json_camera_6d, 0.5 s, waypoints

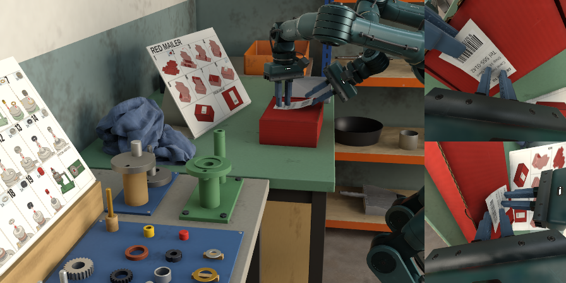R 295 -128 1549, -78 48 40, -57 -81 -14, 17. L 214 -119 1575, 3 94 35, -94 15 -32, 18. Base. Camera 523, -3 -94 -34
{"right": {"position": [0.295, -0.128, 1.549], "rotation": [-0.261, 0.337, -0.905, -0.568, -0.811, -0.138], "gripper": 0.017}, "left": {"position": [0.214, -0.119, 1.575], "rotation": [0.347, 0.317, -0.883, -0.938, 0.146, -0.316], "gripper": 0.018}, "base": [0.000, 0.000, 0.000]}

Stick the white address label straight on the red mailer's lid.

{"right": {"position": [0.308, -0.133, 1.544], "rotation": [-0.261, 0.338, -0.904, -0.632, -0.768, -0.105], "gripper": 0.022}, "left": {"position": [0.214, -0.114, 1.577], "rotation": [0.345, 0.314, -0.884, -0.938, 0.150, -0.313], "gripper": 0.018}, "base": [0.000, 0.000, 0.000]}
